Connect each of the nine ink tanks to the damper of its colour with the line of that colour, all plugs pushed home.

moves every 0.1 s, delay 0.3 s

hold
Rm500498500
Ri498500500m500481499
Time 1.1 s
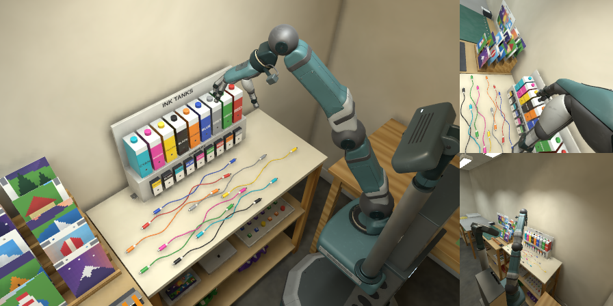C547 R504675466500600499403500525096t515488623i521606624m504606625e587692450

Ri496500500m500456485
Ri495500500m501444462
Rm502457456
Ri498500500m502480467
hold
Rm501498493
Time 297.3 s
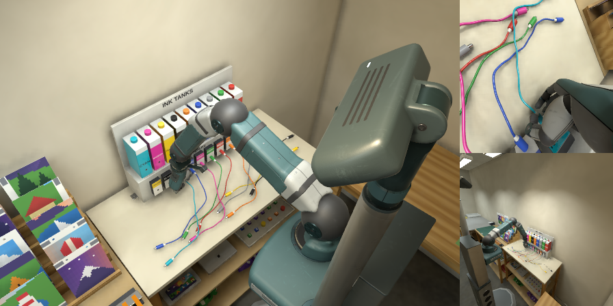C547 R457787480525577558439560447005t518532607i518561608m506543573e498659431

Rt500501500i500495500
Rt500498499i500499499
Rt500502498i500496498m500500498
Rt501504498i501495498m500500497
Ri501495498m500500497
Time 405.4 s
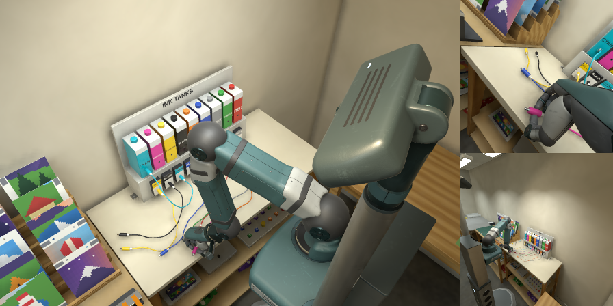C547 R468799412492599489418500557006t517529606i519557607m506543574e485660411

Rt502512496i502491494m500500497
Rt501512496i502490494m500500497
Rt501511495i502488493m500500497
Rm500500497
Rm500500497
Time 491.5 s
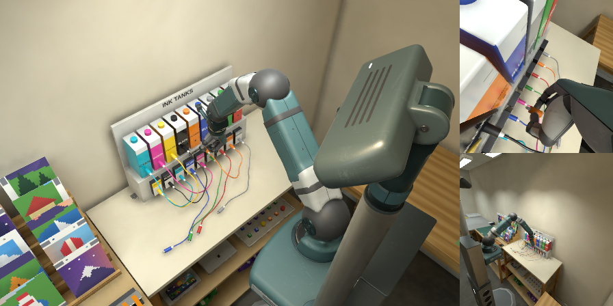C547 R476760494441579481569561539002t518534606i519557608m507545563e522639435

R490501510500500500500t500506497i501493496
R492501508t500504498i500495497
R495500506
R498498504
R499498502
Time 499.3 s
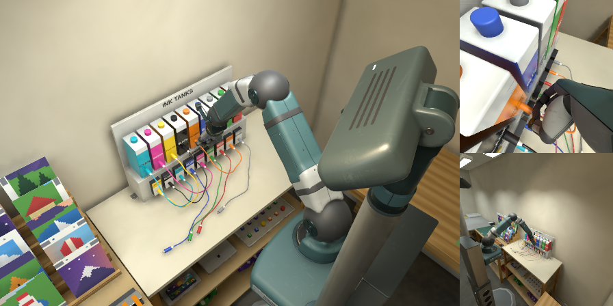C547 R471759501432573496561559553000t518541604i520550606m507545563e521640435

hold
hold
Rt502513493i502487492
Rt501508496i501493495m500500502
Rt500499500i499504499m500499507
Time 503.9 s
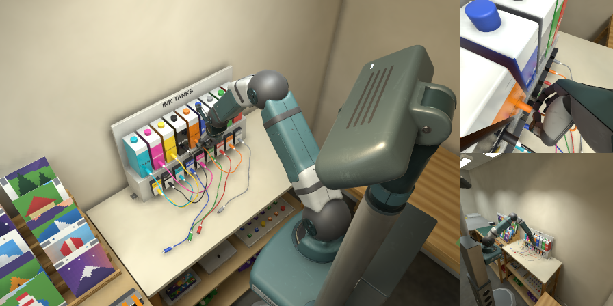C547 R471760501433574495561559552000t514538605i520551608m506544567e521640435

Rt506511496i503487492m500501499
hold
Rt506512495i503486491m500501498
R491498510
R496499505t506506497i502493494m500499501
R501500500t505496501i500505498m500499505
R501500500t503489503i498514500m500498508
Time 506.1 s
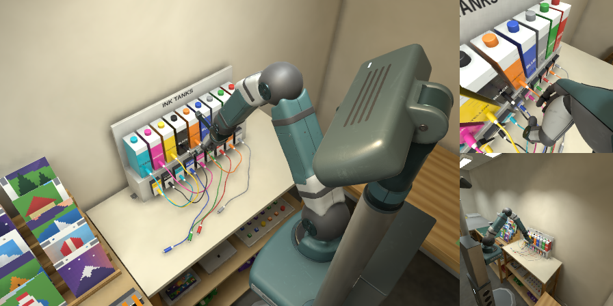C547 R473749482436576487545550574014t518527607i517567608m506543574e526625421

R487512467507484499500
R487513467507484500500
R486513466507484500500
R487515466507484500500
R487516467507484500500
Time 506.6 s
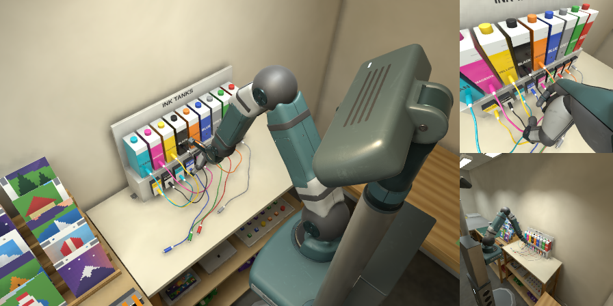C547 R467754463443579479520538590014t518527607i517567608m506543574e522625416

R487517468507484500500
R487518467507484500500
R487519467507484500500
R487520468507484500500
R487521468507484501500
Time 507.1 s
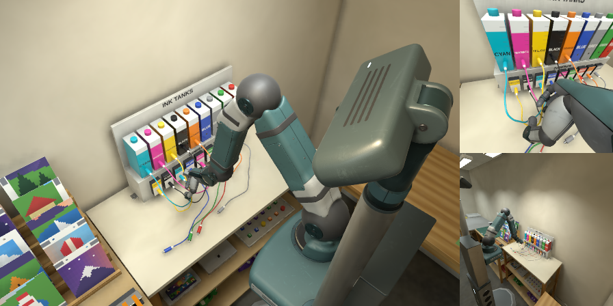C547 R461762446450583474491525596014t518527607i517567608m506543574e513629414

R487523468507485501500
R487525469507485501500
R488527470507485501500
R489528472507486501500
R491527477505489501500
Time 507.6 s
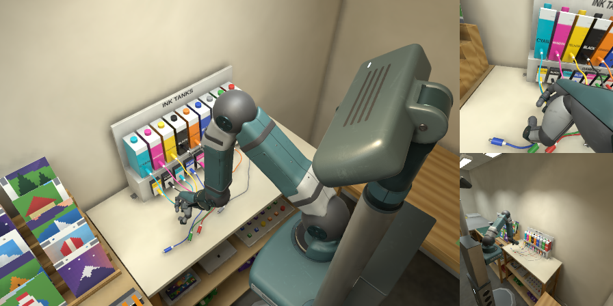C547 R454774429458587472462512592014t518527607i517567608m506543574e500639412

R494524482504492501500
R496518489502495501500
R498512495
R499506498
hold
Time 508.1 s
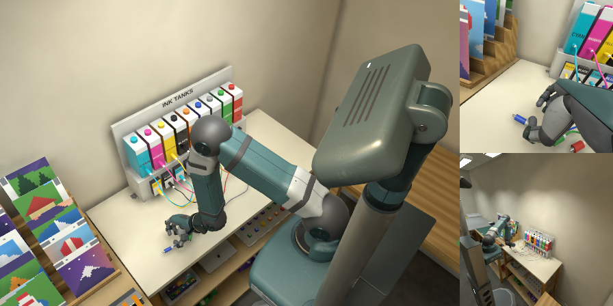C547 R449788416464589473442501581014t518527607i517567608m506543574e487655408

R500500500
hold
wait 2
R498507499501499500500
R495514497501498500500
R494515496
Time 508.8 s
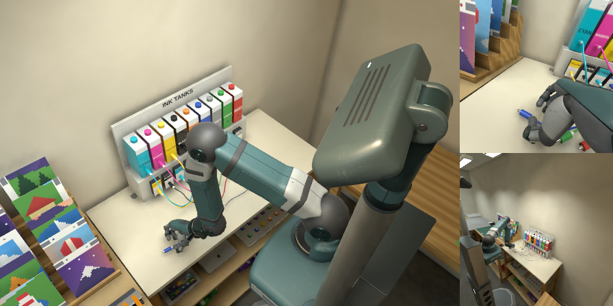C547 R449792414464589473441500581014t518527607i517567608m506543574e485658408

R495512496500499500500
R496509497
R498506498
R498503500500500500500t499500500
Rt499500500
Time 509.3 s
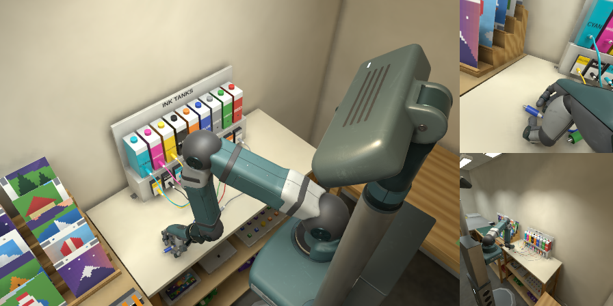C547 R446798412465589473439500579014t518527607i517567608m506543574e482664408

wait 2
Rt499505500i500495500
Rt500505500
hold
Ri501496501
Ri500496501
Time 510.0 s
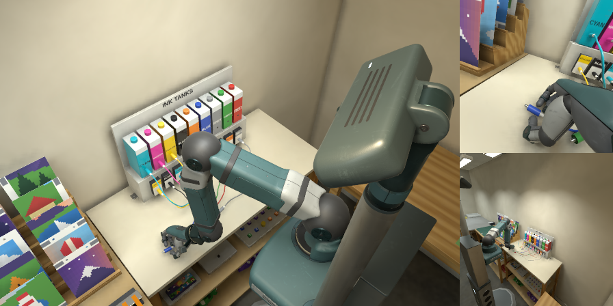C547 R446799412464589472438500579013t518527606i518566607m506543574e481665407

Rt499498501i500496501
Rt499496500i500495500
hold
Ri500495500
Ri500496501
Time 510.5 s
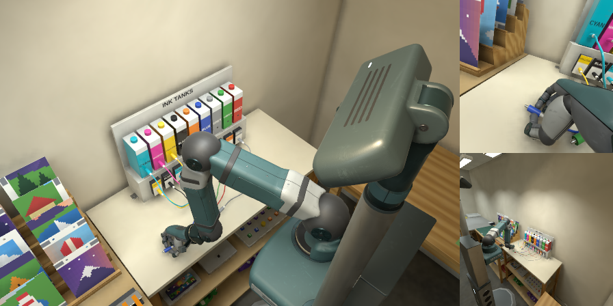C547 R445799412464589473438500579005t518532606i518560608m506543574e481665407

Ri500496501
Ri500501500
Rt500505499i501497498m500500499
Rt501510497i502493495m500500497
Rt501512496i502490494
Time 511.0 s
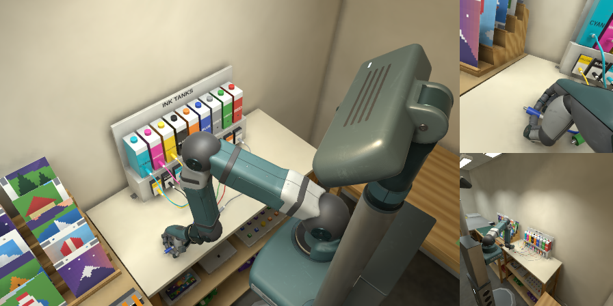C547 R445799413464589473438500579006t518528605i519554608m506543574e481665407

Rm500500497
Rt500510496i501487493m500500497
Rm500500497
Rt500509495i502487493m500500497
hold
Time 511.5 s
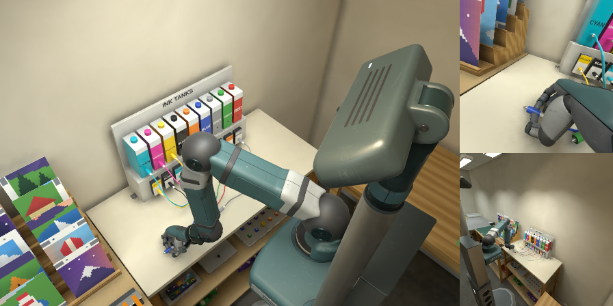C547 R445799412464589472438500579001t519533606i519555607m506543571e481665407

Rm500500497
hold
hold
Rm500501497
hold
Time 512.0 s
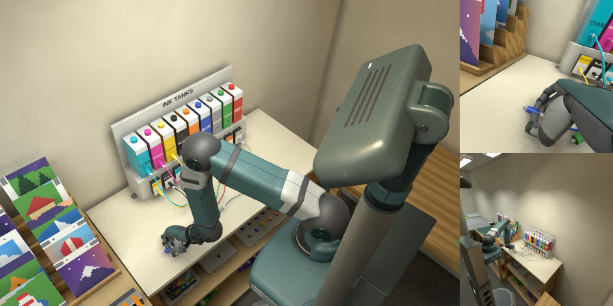C547 R445799412464589473438500579001t518534606i520555608m506544566e481665407

hold
R500501500
R500499499
R500495499
R500491500t500507495
R500487500t500503498i501491495m500501499
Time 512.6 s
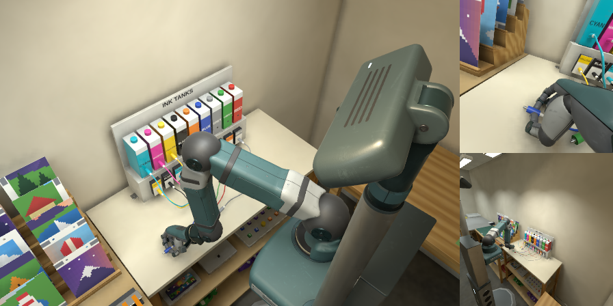C547 R445799412464589473438500579002t518534606i520555608m506545563e481665407

R501485500t500502498i501492496
R500485500
R500486500
R500491500i500492495
R500496500
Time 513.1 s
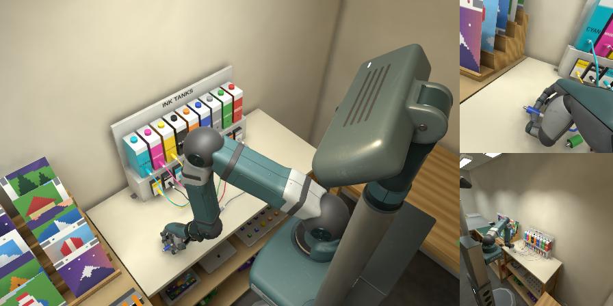C547 R446793412465589472438500579002t518534606i520555609m506545562e483660407

hold
hold
R504497504499502500500
R508494509497505500500
R512491513496508499500
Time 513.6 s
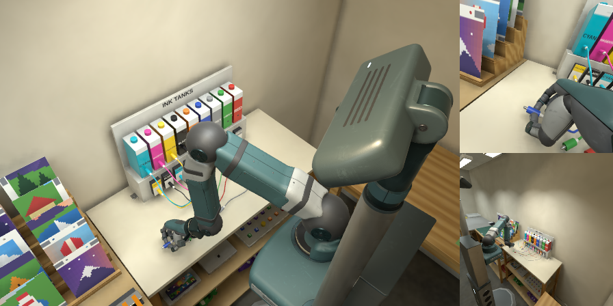C547 R446789412465589472438500579002t518533606i519555609m506545562e485656406

R515489516495510499500
R518486520494512499500
R519484523494513498500
R520483524493514498500
R520483524493515499500
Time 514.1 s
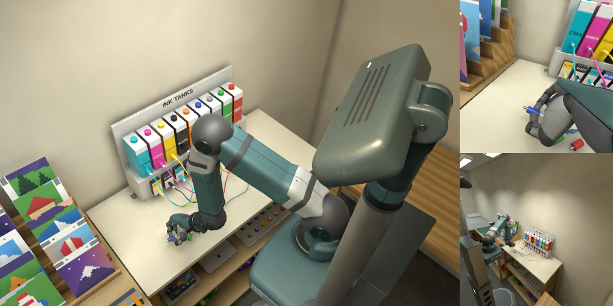C547 R450786417462588471448505585002t518533606i519555609m506545562e489651409

R520481525494515499500
R520479525494515499500
R521477525494515499500m500500501
R521477526494515499500t500504497i502490494
R520477526494516500500t500503497i502492495
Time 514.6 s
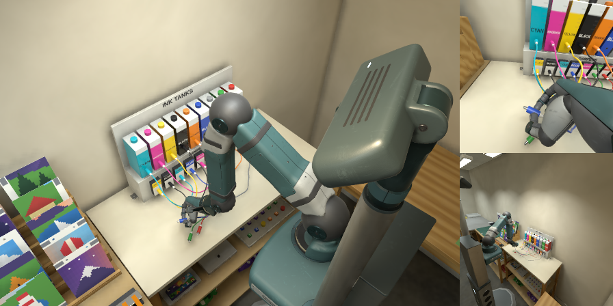C547 R461776430456585471472518594002t518533606i519555609m506545562e500640415

R519478526493516500500t500502498
R519481527493516500500t500503498i502491495
R519483528494515500500t499502498i501492495
R519486528494515500500
R519490528494516500500
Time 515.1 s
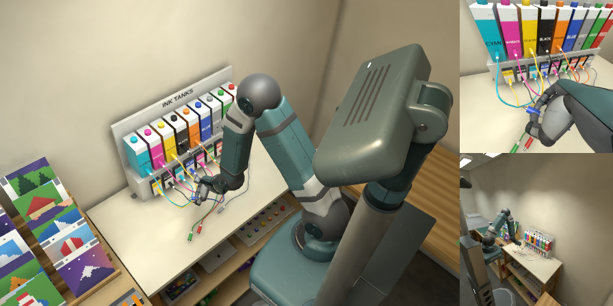C547 R471763443448582475501530595002t518533606i519555609m506545563e516628415

R519494529494516500500
R519496530495515500500
R519497532495516501500
R519498533494516501500
R519498534494516500500
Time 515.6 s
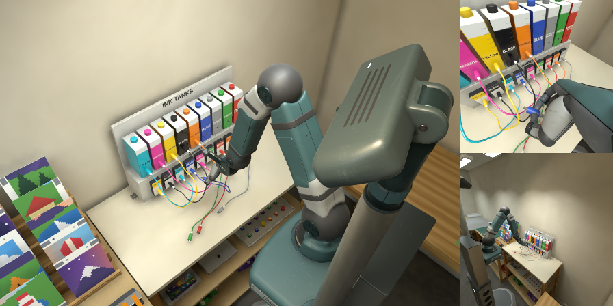C547 R481757458441579482528541587002t518533606i519555608m506546563e526623416

R519498535495516501500t500504497i502491495
R517499536495515501500t500503498i502492496
R515499538495515501500
R508500539495513501500i501492495
R502502537495510501500t500504497i500490494
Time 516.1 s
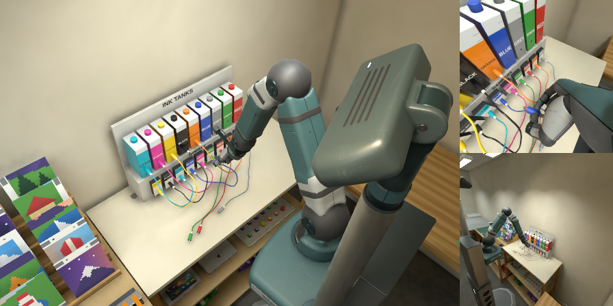C547 R490755476435576493551550570002t518533606i519555608m506546563e531624422

R495507533497507500500t501505496i501489493
R491511527498504501500t501507496i503488493
R491511519499502500500t501508495i503487492
R493509512t500509494i503486491
R496505506t500507495i503488492
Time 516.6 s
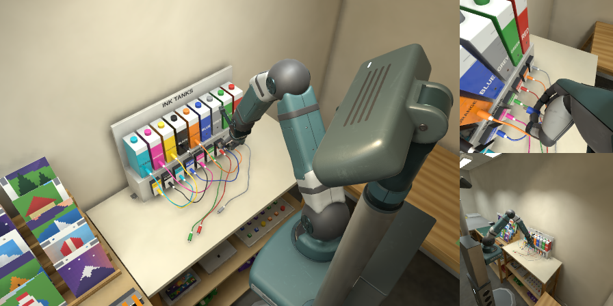C547 R492756496434575500564557552002t518533606i519555608m506546563e532630431

Rt500503497i502491495m500500499
Rt500502498i502492496
hold
hold
hold
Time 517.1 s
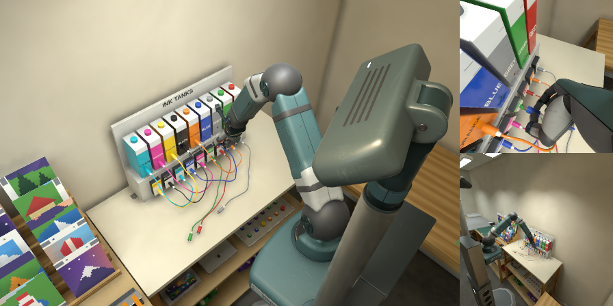C547 R489760502433575500564558550002t518534606i519555608m506545563e529636436

R496500507499498499500
R491500514499496498500
R488501516499497498500
R487501515
R489501512500500500500
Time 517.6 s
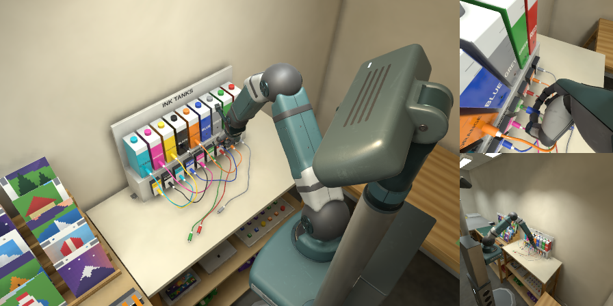C547 R488760503434575499564557551002t518533607i520555609m506545562e529636436

R491501510i500492495m500500501
R493501508
R494499506
R497498503500500500500
R498498502
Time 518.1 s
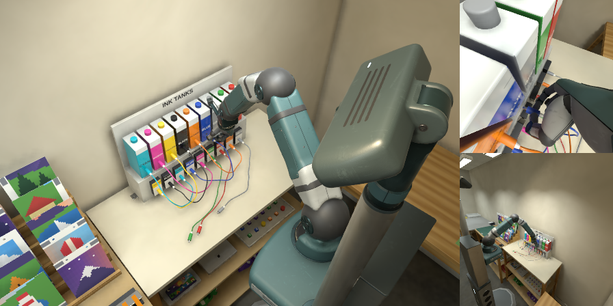C547 R482761510435576496563557552002t518533607i520555609m506545562e526642440

R498497502t500503497i502491494
R499496501t500505497i502490494
R499496501t501506496i503488493
R499497501t501507495i503487492
R499498501t501509495i503486491
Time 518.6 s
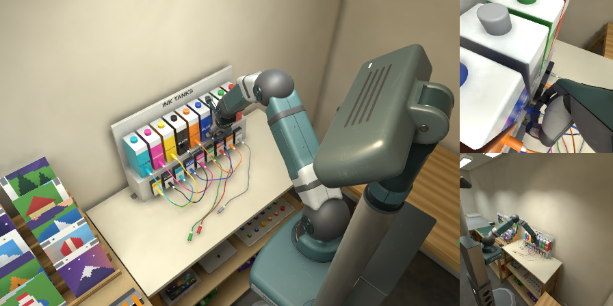C547 R481760512435576496563557552002t518533606i519555609m506545563e526643440

hold
R499499501
Rt501509494
Rt501512492i504483488
R499500501t502520487i505477481
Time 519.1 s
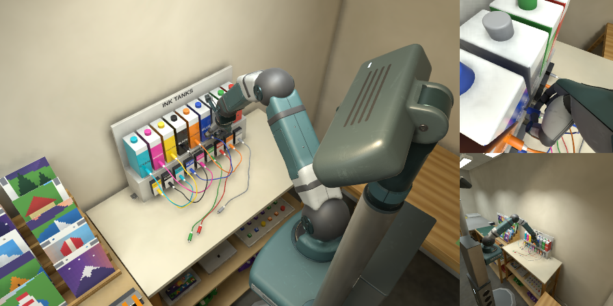C547 R481759512435576496563557552002t518534606i519555609m506545563e526642440

R498501501t503522484i507475478
R498502501t503525483i507473477
R497502501
R497503502500501500500
R497502504499502500500
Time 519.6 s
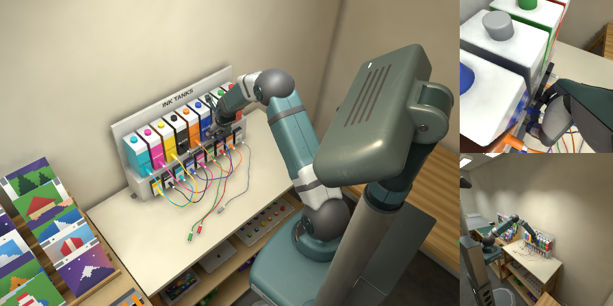C547 R481759512435576496563557552002t518534606i519555609m506546563e526642440

R496501504498502500500
R495500503499502500500
R495500503499502500500
R495500505499502500500
hold
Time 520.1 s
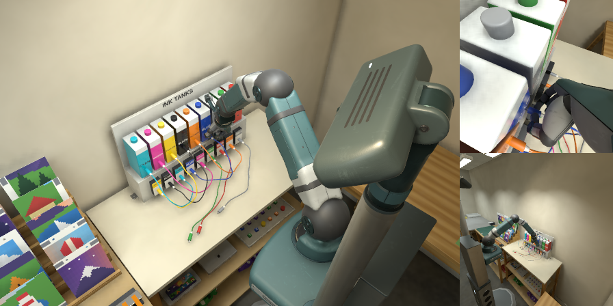C547 R480760512435576496564558550001t516535606i519555609m506545563e525643440

hold
R498501503t503519488i505478484
R499502501t501507497i502491496
Rt500499500i500501500
R499501501t500497500i499503500
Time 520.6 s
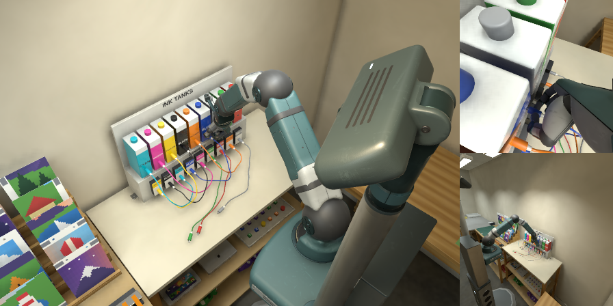C547 R479760513434575497566559547001t516535606i518556609m506545563e525644440

R502501497501498500500t500494501i499505499
R506502492503496500500t501494500i499507499m500499505
R509502491503496500500t501496500i499506499m500498507
R509502491503497500500t501502499i499502499m500498507
R505502495502498500500i500499500m500500506
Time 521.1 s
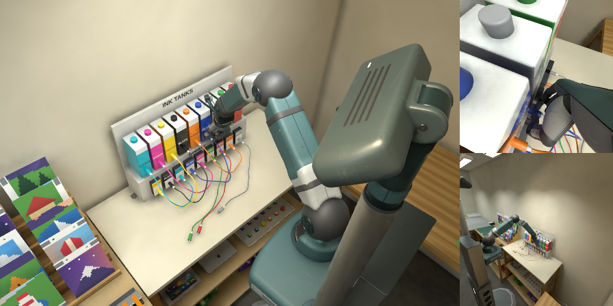C547 R480760512434575497565559548006t516532607i518559609m506546563e525643440

R501501498m500500505
Ri500499500m500500502
Rm500500502
Rt501504500i501494499
Ri501495500
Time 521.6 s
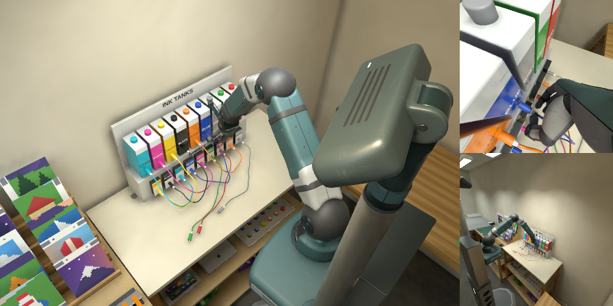C547 R483761509434575497562556554008t517531606i518563608m506544572e527641439

Rt500504500i500495500
Ri501495500
Rt500502500i501495500
Rt500502500i501495500
Rt500498500i500500499
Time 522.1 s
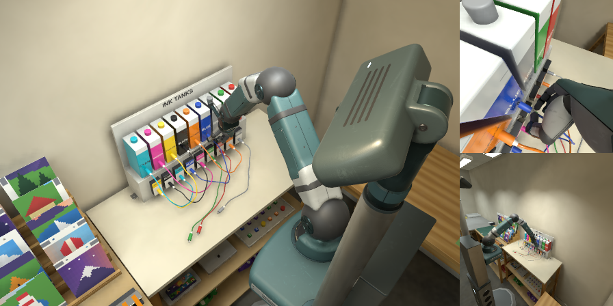C547 R483761509434575497562556554001t518535606i518557608m507544574e527641439

Rt500503498i500496498m500500499
Rm500500497
hold
Rm500500497
Rt501505498i501496498m500500497
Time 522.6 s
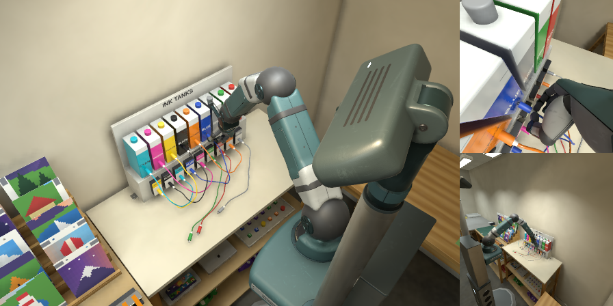C547 R483761509434575497562556554000t517536606i519553607m507544574e527641439

Ri501495498m500500497
Rt501506497i501495497m500500497
Rt501507497i501494497m500500497
Ri501493496
R500498501t501508496
